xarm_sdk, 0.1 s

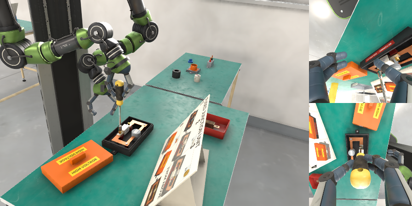R 346 129 237, 3 -1 -100, -75 -66 -1, 22, tips 0 -21 145, 12 16 146, -12 20 145. L 226 96 79, 37 -17 -91, 42 91 0, 59, tips 0 39 137, 12 -38 138, -12 -37 138. Base. Camera 1154 -188 685, -75 44 -49, 48 87 6
right.set_servo_cartesian([345.5, 128.7, 237.3, -179.3, -1.3, -49.0])
right.set_gripper_position(148)
right.move_thumb(0.0, -21.1, 144.8)
right.move_index(11.5, 16.0, 145.8)
right.move_middle(-11.5, 19.8, 145.3)
left.set_servo_cartesian([226.0, 95.8, 79.2, -180.0, 24.3, 155.4])
left.set_gripper_position(400)
left.move_thumb(0.0, 39.0, 137.0)
left.move_index(11.5, -37.6, 138.1)
left.move_middle(-11.5, -37.2, 138.0)
base.move(0.0, 0.0, 0.0)

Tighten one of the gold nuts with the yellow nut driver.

right.set_servo_cartesian([345.4, 128.9, 235.9, -179.4, -1.4, -48.8])
right.set_gripper_position(49)
right.move_thumb(0.0, 6.8, 131.9)
right.move_index(11.5, -6.0, 135.8)
right.move_middle(-11.5, -2.3, 136.3)
left.set_servo_cartesian([225.8, 95.7, 79.0, -179.8, 24.0, 155.4])
left.set_gripper_position(399)
left.move_thumb(0.0, 39.0, 137.1)
left.move_index(11.5, -37.7, 137.7)
left.move_middle(-11.5, -37.8, 137.9)
base.move(-0.1, 0.2, 0.0)
